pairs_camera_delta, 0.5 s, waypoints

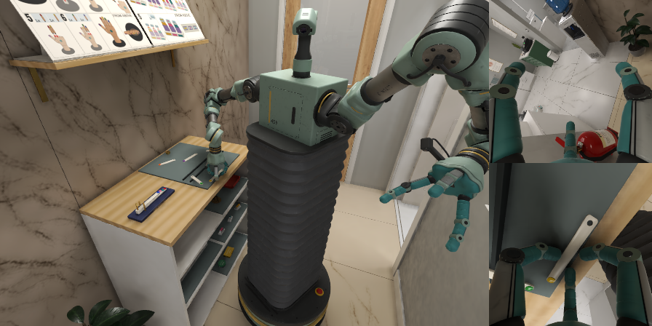R -142 71 1310, 1 86 51, 89 22 -39, 31, tips 0 -24 133, 20 12 132, -21 11 132. L 355 97 498, -78 60 -19, -37 -19 91, 142, tips 0 82 147, 71 -41 147, -71 -41 147. Base. Camera 732, -1 -86 -51

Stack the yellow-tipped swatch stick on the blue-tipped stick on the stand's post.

R: position x=+0 y=+1 z=+1 rotation rx=+0.0 ry=+0.0 rz=-0.1 grip=-12 thumb thumb_x=+0 thumb_y=+3 thumb_z=+0 index index_x=-7 index_y=-3 index_z=+0 middle middle_x=+7 middle_y=-3 middle_z=+0 | L: position x=+0 y=+0 z=+0 | base forward=+0 left=+0 turn_left=+0.0
